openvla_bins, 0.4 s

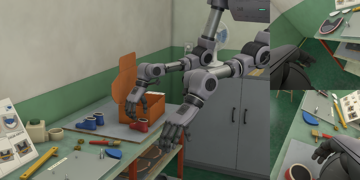R 22 121 1764, 16 92 36, -70 36 -61, 60, tips 15 9 125, 24 84 125, 5 84 125, -14 85 121, -36 85 110. L 139 177 1200, 1 96 27, 83 -16 53, 96, tips 15 12 123, 26 -105 124, 5 -106 125, -16 -106 122, -40 -102 103. Base. Camera 686, -1 -96 -26

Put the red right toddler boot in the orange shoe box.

133 161 142 128 129 130 160 128 128 128 128 128 128 128 128 128 128 128 128 128 128 128 128 128 128 128 128 128 255 128 128 128 128 128 128 128 128 128 128 128 128 128 128 128 128 128 128
